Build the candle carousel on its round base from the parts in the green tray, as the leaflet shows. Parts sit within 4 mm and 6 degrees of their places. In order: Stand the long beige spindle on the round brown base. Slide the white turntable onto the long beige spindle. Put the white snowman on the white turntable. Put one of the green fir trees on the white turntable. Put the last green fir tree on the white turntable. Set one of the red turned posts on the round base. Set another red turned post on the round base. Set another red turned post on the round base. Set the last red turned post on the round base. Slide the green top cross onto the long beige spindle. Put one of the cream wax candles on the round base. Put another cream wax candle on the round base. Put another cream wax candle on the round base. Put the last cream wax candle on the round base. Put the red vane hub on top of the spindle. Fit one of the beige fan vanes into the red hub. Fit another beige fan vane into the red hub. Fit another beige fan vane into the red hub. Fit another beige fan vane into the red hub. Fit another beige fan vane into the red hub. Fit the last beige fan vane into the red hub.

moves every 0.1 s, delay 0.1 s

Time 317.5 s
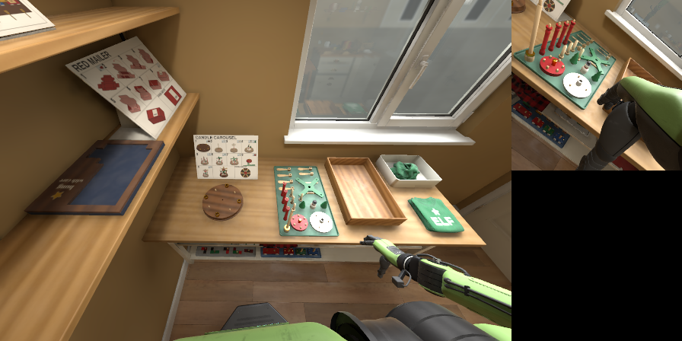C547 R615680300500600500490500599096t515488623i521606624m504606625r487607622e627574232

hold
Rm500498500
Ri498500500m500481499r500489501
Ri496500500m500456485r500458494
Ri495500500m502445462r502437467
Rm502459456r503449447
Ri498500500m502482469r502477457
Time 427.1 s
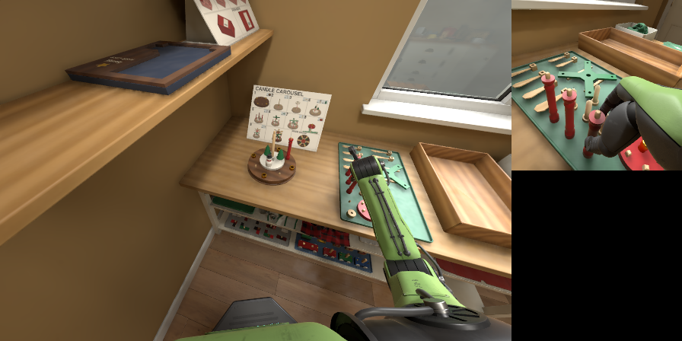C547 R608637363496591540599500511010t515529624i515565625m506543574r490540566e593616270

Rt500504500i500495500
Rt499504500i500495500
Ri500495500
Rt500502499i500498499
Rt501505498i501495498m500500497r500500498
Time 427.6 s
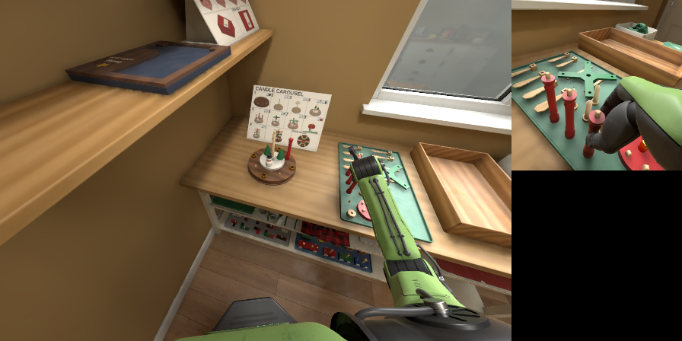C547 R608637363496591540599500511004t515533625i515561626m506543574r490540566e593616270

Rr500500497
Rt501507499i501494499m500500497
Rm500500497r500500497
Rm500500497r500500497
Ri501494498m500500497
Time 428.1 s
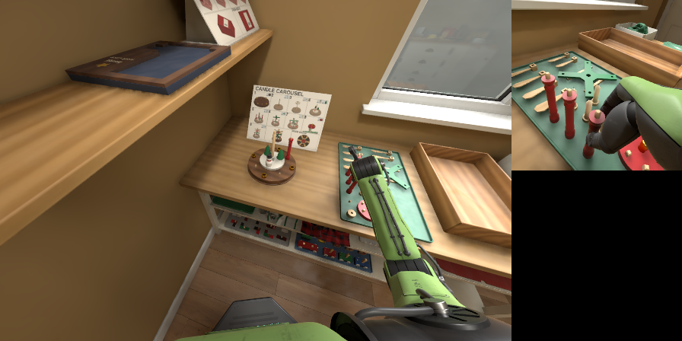C547 R608637363496591540599500511003t515533625i516560626m506544570r490540562e593616270

hold
R500499500m500500497r500501499
R500493500500501500500
R499485500500502500500
R495476501
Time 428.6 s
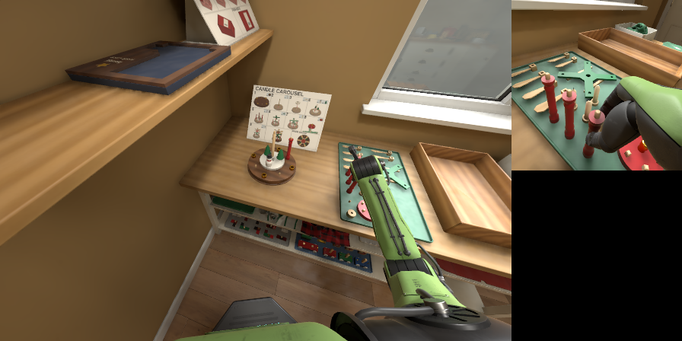C547 R608635363496591540600500510003t515533625i516560626m506544566r490541560e593616271

R489472503500499500500
R477479507500492500500
R466490510500485500500
R460496512500482500500
R458497513500482500500
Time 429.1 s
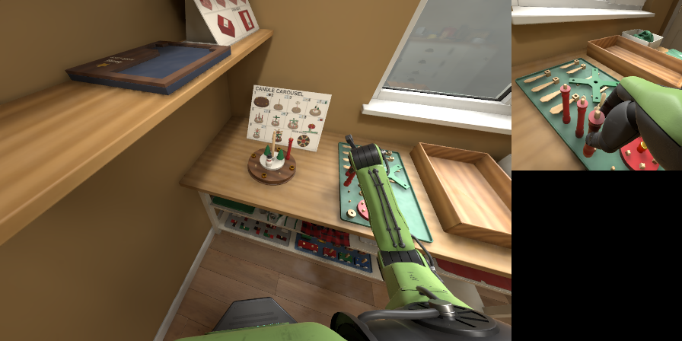C547 R597625366491591540597500523003t515533625i516560626m506544566r490541560e587617276

R456497514500482500500
R455497515501481500500
R454497515501481500500
R453497514500482500500
R452496515500482500500
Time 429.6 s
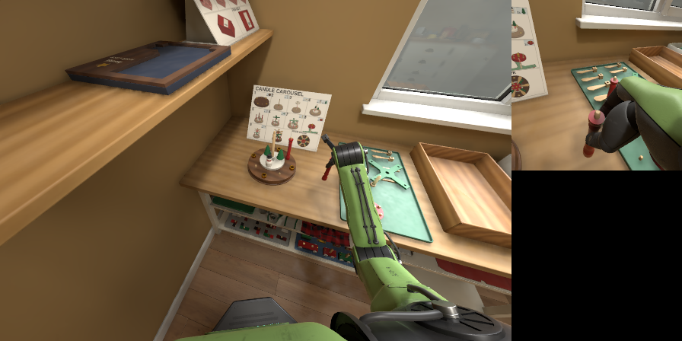C547 R574624373479591535584499554003t515533625i516560626m506544566r490541560e573621282

R450497516500482500500
R449497516501482500500
R450497515501482500500
R450496515500483500500
R453496514500485500500
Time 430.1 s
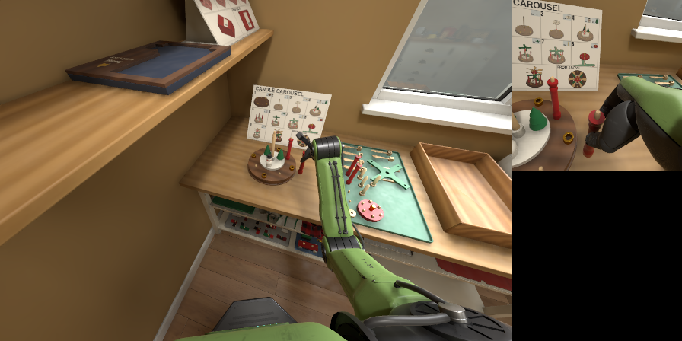C547 R548622381469591526562499578003t515533625i516560626m506544566r490541560e555621289

R460497512500487500500
R470498509500491500500
R483498505500495500500
hold
hold
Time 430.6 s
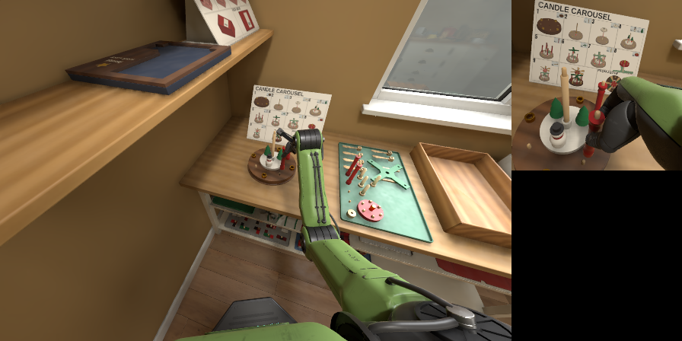C547 R532621385465592520548499588003t515533625i516560626m506544566r490541560e546619293

hold
R498506497500500501500
R496511495499500502500
R496514496
R498511498499500501500
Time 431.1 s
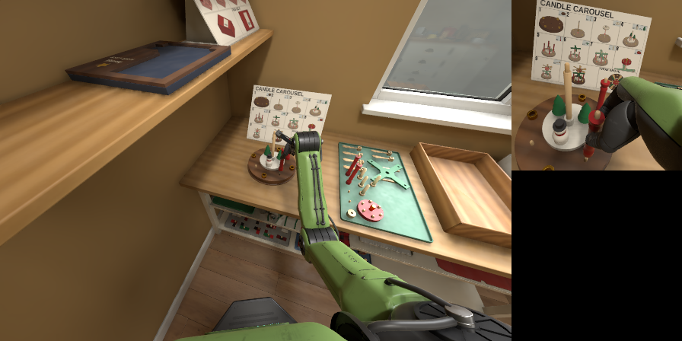C547 R531624384464591519548500588003t515533625i516560626m506544566r490541560e545621291

R500508499
hold
R500500500t502506498r500501499
hold
hold
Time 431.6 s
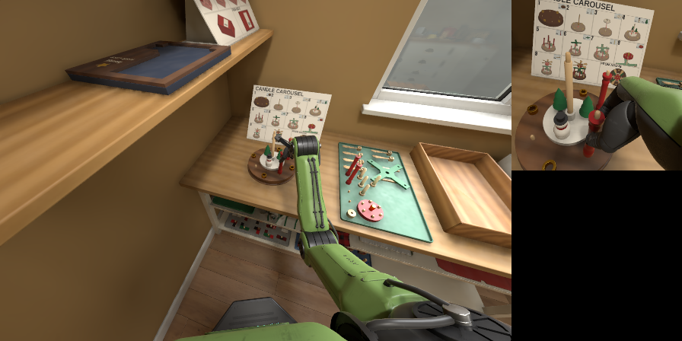C547 R531626383463591519548501588003t516533625i516560626m506544566r490542559e545621290

hold
R500501500499499500500
R500504500
R500506500
R500504500500500500500
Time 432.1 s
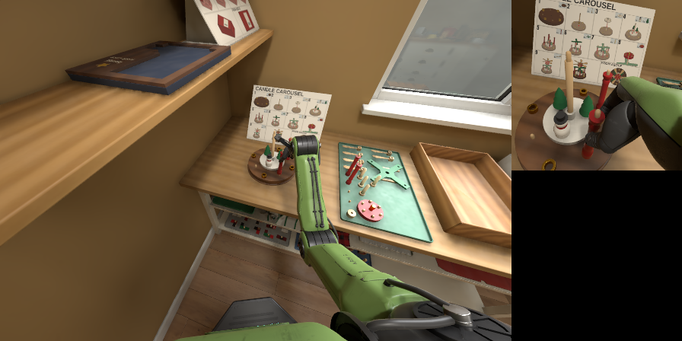C547 R531627384464591518548502588003t517533624i516560625m506544566r490542559e545622290

R500503500
hold
hold
R500495500t499506498
R500490500
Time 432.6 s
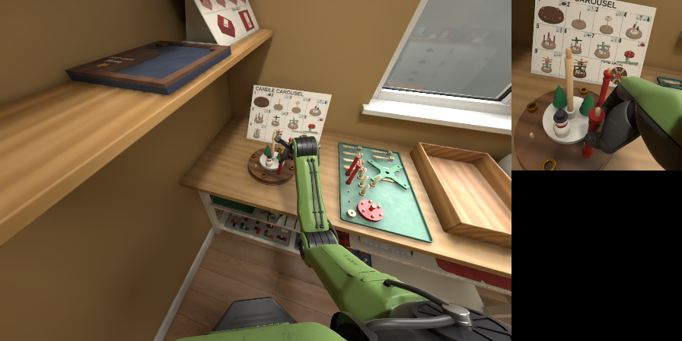C547 R531628384464591518548502588003t517533624i516560625m506544566r490542559e545622290

R500491500
hold
hold
hold
R500504500502499499500
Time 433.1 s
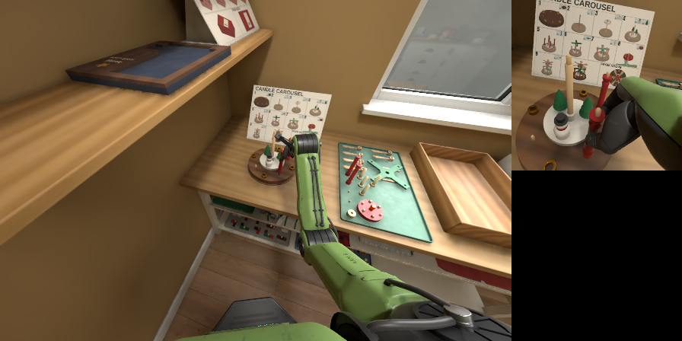C547 R531625383464591518548502588004t516533624i516560625m506544566r490542559e545621291

R500507500503498498500
R500506500502498498500
hold
hold
hold
R500501500501500500500
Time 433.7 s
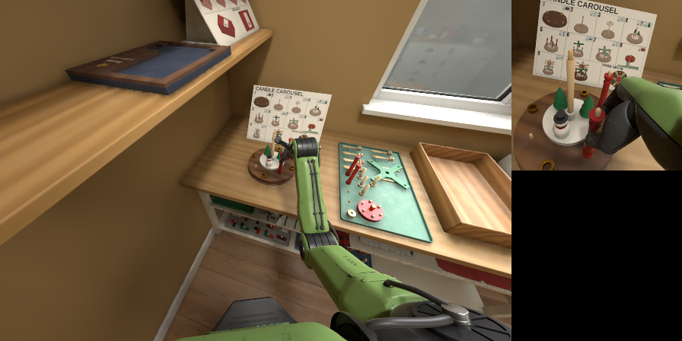C547 R531627384465592520546498589004t516533624i516560625m506544566r490542559e545622289

R499502500
R499504500
R500506500
R500505500
hold
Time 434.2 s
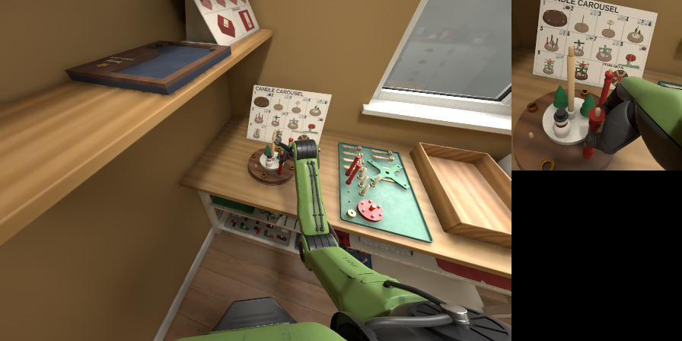C547 R531629384465591520545498589004t516533624i516560625m506544566r490542559e545623288

hold
R500504499
R500507499500501501500
R500506500
hold
hold
